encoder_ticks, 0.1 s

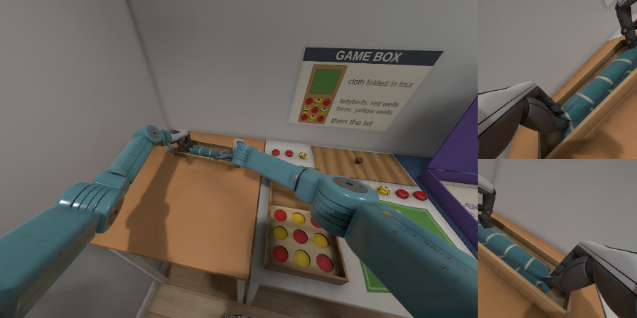R joints 79 -7 -84 43 18 -43 85, 714 76 26, 30 26 -92, 95 -8 29, 0, tips 14 37 126, 17 50 125, 6 45 63. L joints 65 20 -19 42 54 -45 -30, 755 292 25, 26 -13 -96, -91 28 -29, 0, tips 16 -36 126, 20 -51 126, 6 -45 63. Torso joints 238. Base. Head 5 43. Camera 179 7 498, 73 6 -68, 8 -100 0
2943,1966,1096,2534,2252,1556,3014,0,14,37,126,17,50,125,6,45,63,2787,2277,1831,2524,2660,1536,1704,0,16,-36,126,20,-51,126,6,-45,63,238,0,0,2048,2102,2532

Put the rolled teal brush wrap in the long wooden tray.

2954,1971,1106,2548,2336,1529,2965,0,16,52,121,19,38,120,6,45,63,2799,2284,1813,2533,2634,1480,1752,0,16,-53,120,20,-34,119,6,-44,63,238,0,0,2048,2103,2532
